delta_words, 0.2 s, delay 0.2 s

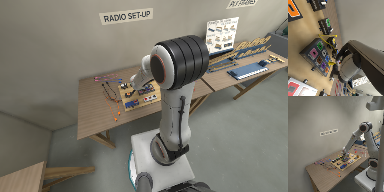R 60 652 609, 63 74 23, -35 0 94, 8, tips 25 46 155, 25 88 156, 9 62 100, -14 58 89, -31 56 80. Base. Camera 715, 0 81 58, 100 0 0

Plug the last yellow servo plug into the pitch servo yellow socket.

R left 22 up 39 near 4 tipaway 3 tipleft 4 open 1t500499500i500500500m499500505r500499503l501500503 B500500500
